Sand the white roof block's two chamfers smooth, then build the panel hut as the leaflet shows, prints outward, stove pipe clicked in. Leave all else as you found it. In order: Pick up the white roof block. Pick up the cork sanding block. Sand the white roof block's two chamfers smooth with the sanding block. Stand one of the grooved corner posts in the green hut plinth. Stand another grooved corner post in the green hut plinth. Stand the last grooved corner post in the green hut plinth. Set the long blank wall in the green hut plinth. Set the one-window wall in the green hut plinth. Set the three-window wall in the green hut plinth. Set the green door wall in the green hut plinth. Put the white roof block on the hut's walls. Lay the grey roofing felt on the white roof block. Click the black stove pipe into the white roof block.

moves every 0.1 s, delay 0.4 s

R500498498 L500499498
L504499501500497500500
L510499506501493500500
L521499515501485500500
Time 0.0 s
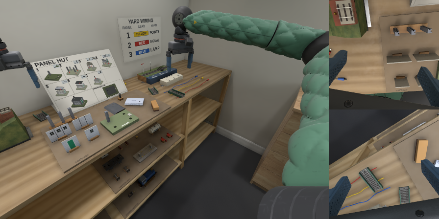C535 R519562429500600500413500451110e627524365 L364562372500600500587500549110e325525252

L532500523502476500500
L541504529502469499500
L544510531503466499500e523498539
L544517531503464499500e525499540
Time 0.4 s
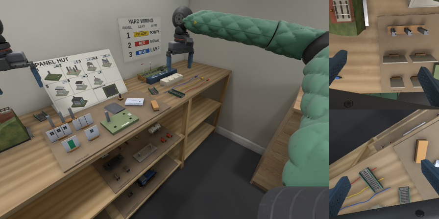C534 R519562429500600500413500451110e628524366 L368562375500600501581500559110e327524256

L542520530503465498500
L543524530503465498500
L543525530503464498500
L541525530503465497500
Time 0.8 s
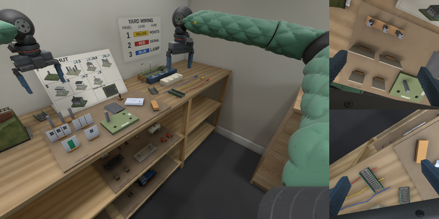C535 R519562429500600500413500451110e627524365 L386567388500600503545497589110e335522270

L541524530503465497500e530510537
L542524530503465497500e533510538
L543524530503464497500e536511539
L542525529503465496500e536513537
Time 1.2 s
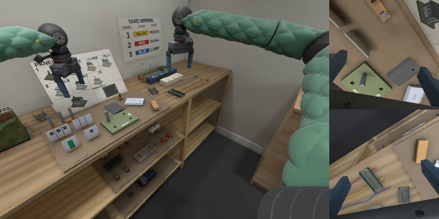C535 R519562429500600500413500451110e627524365 L404578401500600507495493600110e345524284

L542524530503465496500
L543525531503464496500
L543525530503464496500
L542524530504465495500
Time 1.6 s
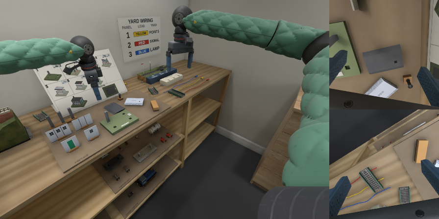C535 R519562429500600500413500451110e627524365 L421589414501600510447492584110e358527298

L542523530504466495500
L539523528503468495500
L535522524502471495500
L522516516502480497500
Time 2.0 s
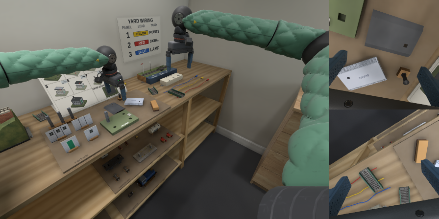C535 R518562428500600500413500451110e627524365 L439600427501599514412494546110e373532311

L513510509502488498500
L504503503
hold
hold
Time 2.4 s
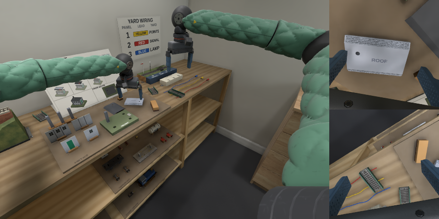C535 R518562428500600500413500451110e626524365 L453610438501599516400499508110e388538320

L500498499
hold
hold
hold
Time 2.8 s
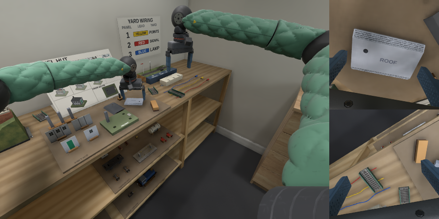C535 R518562428500600500413500451110e626524365 L455611439501598517400500504110e389539321

L499497497
L499496497
hold
hold
hold
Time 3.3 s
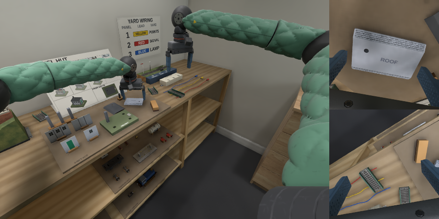C535 R518562428500600500413500451110e626524365 L455611439501598517400500504110e389539320

L499501499500499500500
L499504500
L499509500
L500511500
L500510499
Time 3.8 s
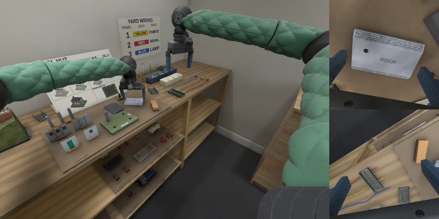C535 R518562428500600500413500451110e626524365 L454610439501598517400500504110e389539320

L500506498
L500502498
hold
L500498499500500500460
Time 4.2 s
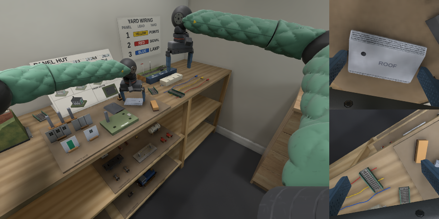C535 R518562428500600500413500451110e626524365 L454615439501599517400500503110e390541321

L500498499500500500460
L500498498500500500460
L499498498500500500460
R499498499 L499498498500500500490
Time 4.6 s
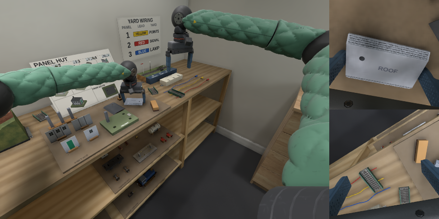C535 R518562428500600500413500451110e626524365 L454616439501598517400500503110e390542321

L500498499500500500490
L500498499500500500490
hold
hold
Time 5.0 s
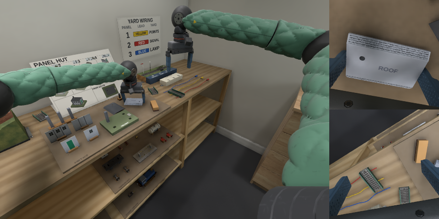C535 R518562428500600500413500451110e626524365 L454616439501599517400500503105e390542321

hold
hold
R495504498500507502482 L500494497501502499500
R490511497499515504500 L499489496501507497500
